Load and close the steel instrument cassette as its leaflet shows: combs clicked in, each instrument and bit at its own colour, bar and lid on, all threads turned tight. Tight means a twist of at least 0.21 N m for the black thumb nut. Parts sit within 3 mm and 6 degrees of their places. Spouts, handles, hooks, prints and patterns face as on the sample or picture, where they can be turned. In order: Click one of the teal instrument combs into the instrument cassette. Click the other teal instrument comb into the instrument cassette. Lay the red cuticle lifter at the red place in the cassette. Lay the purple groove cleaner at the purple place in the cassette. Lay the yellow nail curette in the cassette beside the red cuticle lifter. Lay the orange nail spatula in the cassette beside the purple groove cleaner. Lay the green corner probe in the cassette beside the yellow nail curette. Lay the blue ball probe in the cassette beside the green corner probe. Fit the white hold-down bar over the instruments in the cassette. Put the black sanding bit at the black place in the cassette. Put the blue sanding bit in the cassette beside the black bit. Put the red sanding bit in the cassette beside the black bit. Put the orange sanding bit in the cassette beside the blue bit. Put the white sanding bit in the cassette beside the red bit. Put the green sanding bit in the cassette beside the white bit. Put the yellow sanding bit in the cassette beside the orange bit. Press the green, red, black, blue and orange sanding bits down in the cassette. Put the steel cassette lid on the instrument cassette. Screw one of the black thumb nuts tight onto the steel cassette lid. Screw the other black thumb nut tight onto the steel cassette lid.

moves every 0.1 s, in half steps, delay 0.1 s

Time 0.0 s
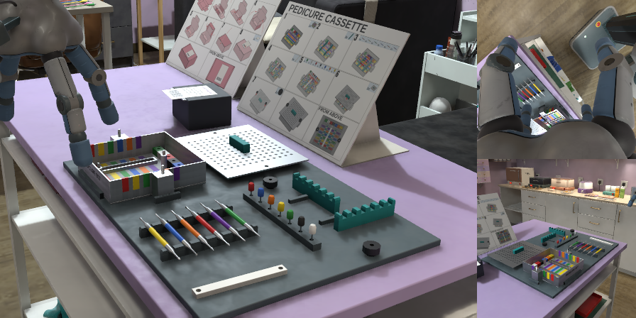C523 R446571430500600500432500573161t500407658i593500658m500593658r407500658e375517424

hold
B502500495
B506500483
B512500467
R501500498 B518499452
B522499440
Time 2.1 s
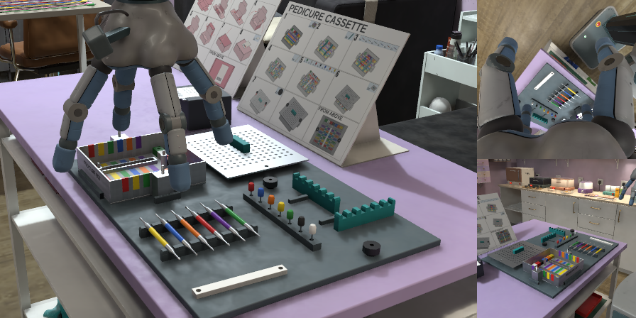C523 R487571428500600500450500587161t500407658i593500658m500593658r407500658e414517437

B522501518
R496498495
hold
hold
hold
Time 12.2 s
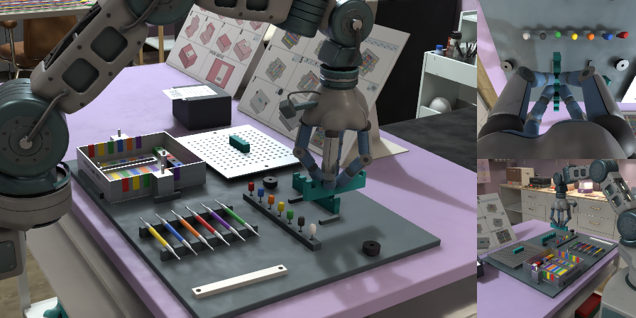C523 R539613501500600500524500597014t500484655i517500656m500517656r484500656e472533478

R402480546e430458496
R400494550
R397498550
R397500550
R397500550
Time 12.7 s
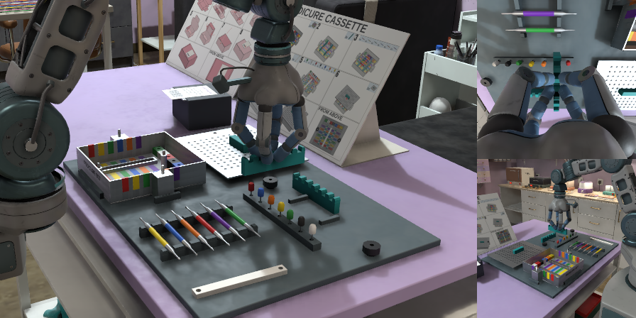C523 R512610514501600500524500597014t500484655i517500656m500517656r484500656e454523477

R399500551t500529480i455500461m501456460
R397500550
R398500549
R398500549
R400500550
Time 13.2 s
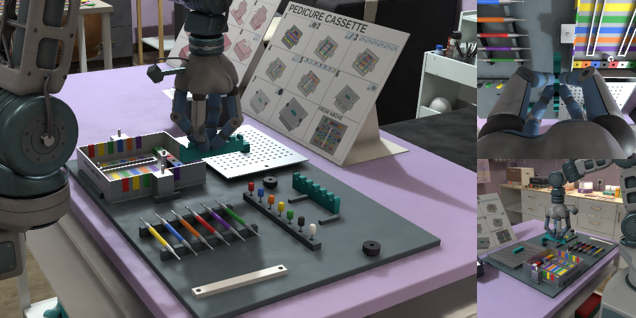C523 R485610527501600500524500597014t500484655i517500656m500517656r484500656e441519476

R400500550
R400502550
R400504550
R407516547
R417528541
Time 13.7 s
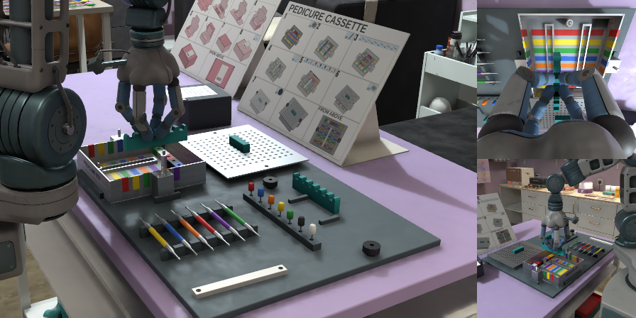C523 R459612540501600500524500597014t500484655i517500656m500517656r484500656e435517478

R435536531
R453538523
R470532515
R481526508
R490516505
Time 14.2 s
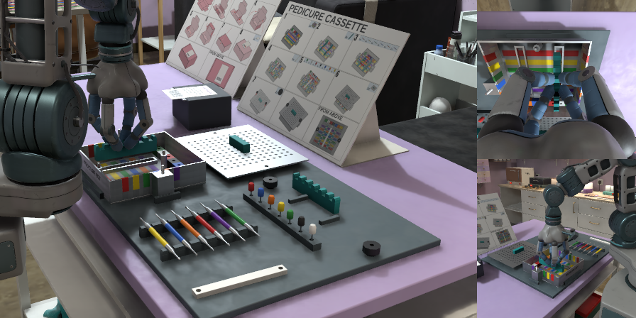C523 R447621545500600500524500597014t500484655i517500656m500517656r484500656e435518485

R496510502
R499504502t500528481i455501460m501456460r543501463
hold
Ri455501460m501456460r543501463
Ri455501460m501456460r543501463
Ri455501460m501456460r543501463
R500502500i455501460m501456460r543501463
R501506498502500501500i455501460m501455460r543501463
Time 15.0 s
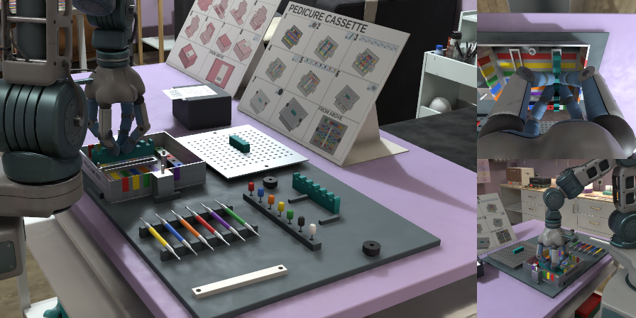C523 R447622546500600500524500597014t500484655i517500656m500517656r484500656e435518486

R503510499i455501460m501455460r543501463
R503512499i455501460m501455460r543501463
R500512500502498501500i455501460m501455460r543501463
R500510500i455501460m501455460r543501463
R500510500i455501460m501455460r543501463
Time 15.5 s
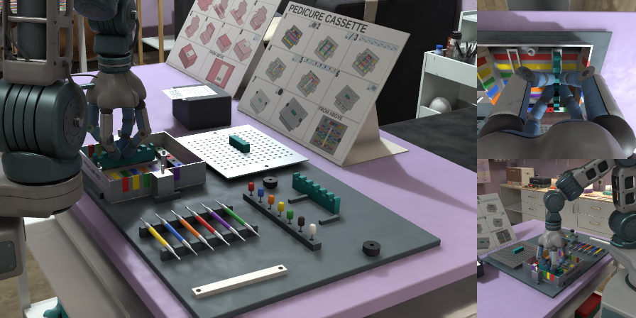C523 R447625546499600501523499597014t500484655i517500656m500517656r484500656e435518487

R500512500i455501460m501455460r543501463
R500512500i455501460m502455460r543501463
R500512500i455501460m502455460r543501463
R500514500i455501460m502455460r543501463
R500518500i455501460m502455459r543501463
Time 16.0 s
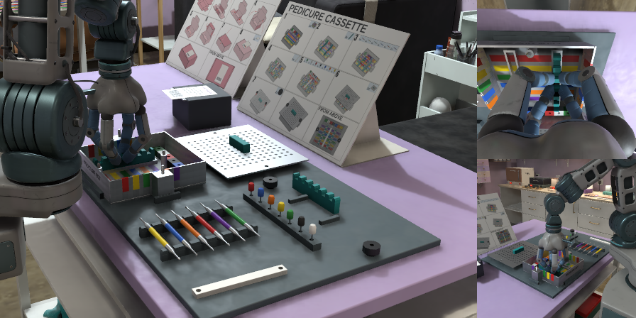C523 R447627546499600502523498597014t500484655i517500656m500517656r484500656e436518488

R500520500500500500500i455501460m502455459r543501463
R500524500t500530478i456500462m500456462r543500462
R500530500
R500534500
R502500501
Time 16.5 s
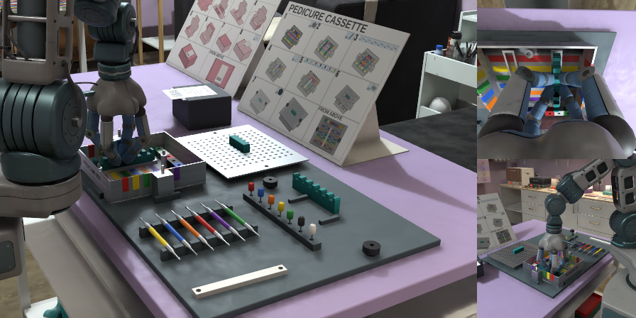C523 R447627546500600503523497597013t500484655i517500656m500517656r484500655e436518489

hold
hold
hold
hold
hold
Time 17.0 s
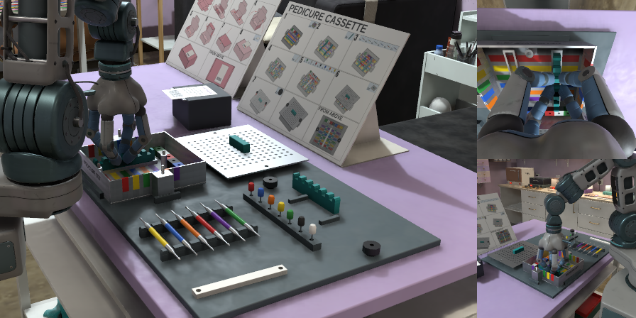C523 R447627546499600502523498597014t500484655i517500656m500517656r484500655e436519488

R500500500
R500496500
hold
hold
hold
R500500500
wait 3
Rt500519489i470500480m500470480r529500480
Rt500503498i494500497m500494497r505500497
Rt500498500i502500500m500502500r498500500
Rt500497500i503500500m500503500r497500500
Rt500497500i503500500m500503500r497500500
hold
Ri501500499
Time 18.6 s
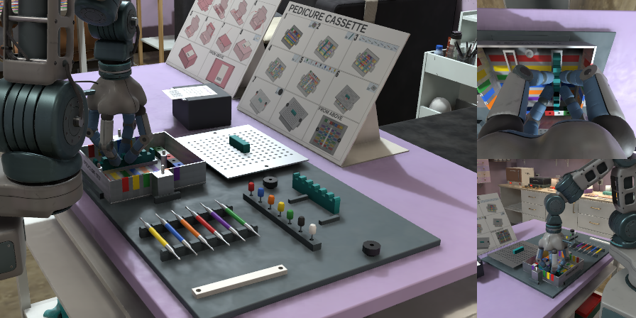C523 R447627546499600502523498597024t500479655i522500656m500522656r479500656e436518488

Ri501500499m500501499
R500496500
R500484500
R503472499t500501499
R507462497500504500500t500499500i501500501m500501501r499500500
R520462493500510500500t500497502i502500501m500502501r499500501
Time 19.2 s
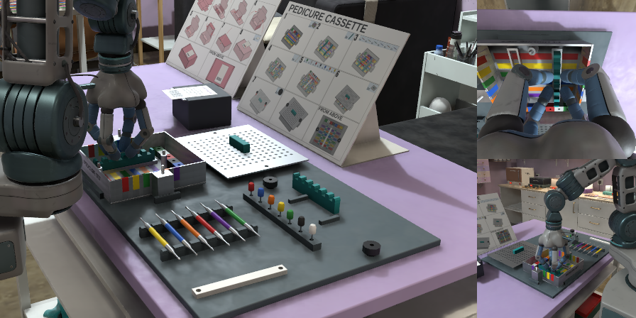C523 R448622546499600502524498597024t500479655i523500656m500522656r479500656e435518485

R542470488500520500500t500502499i493500497m500493497r507500497
R563480484500530500500t500498501i499500500m500499500r501500500
R573490479497536501500t500506497i489500495m500489495r511500495
R576496478498538499500t500498501i502500501m500502501r499500501
R576498478498538499500t500505498i493500497m500493497r507500497
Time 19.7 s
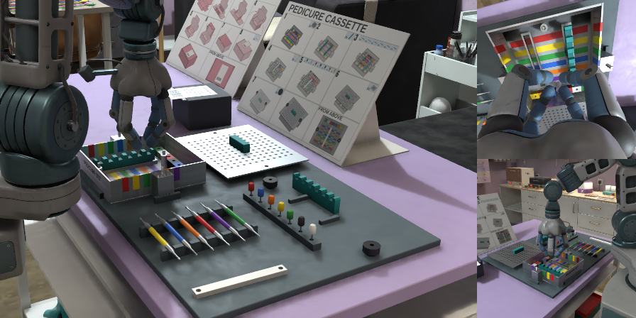C523 R464617541500600501549499587017t500481655i517500653m500516653r485500654e437518482

R576500478500538500500t500495503i507500504m500508504r491500504
R578500479500538500500
R578500479499540497500
R576500478499540497500
R576500478500538500500
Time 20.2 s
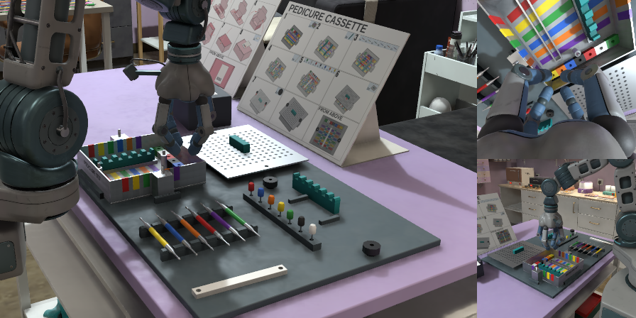C523 R484617536500600501576499564029t500476658i523500657m500524657r477500657e444520484

R579500477500538500500
R578500479498538499500
R578500479498538499500
R578500479501538498500
R576500478501538498500
